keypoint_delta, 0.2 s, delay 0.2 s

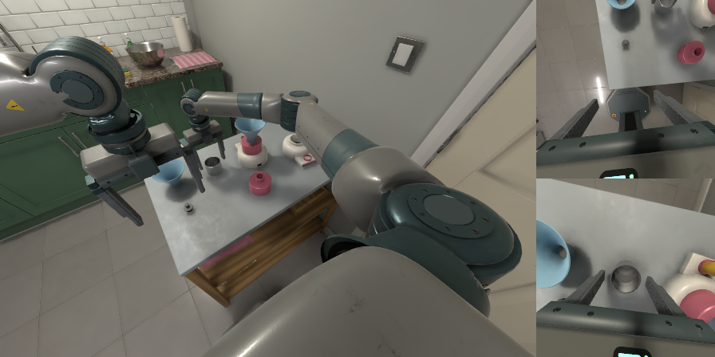R -240 558 583, 0 100 0, 79 0 62, 95. L -215 348 234, 0 100 0, 79 0 62, 128. Base. Camera 617, 0 76 66, 100 0 0

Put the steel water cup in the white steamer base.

R500499499526500521475500481 L500500500 B500500500
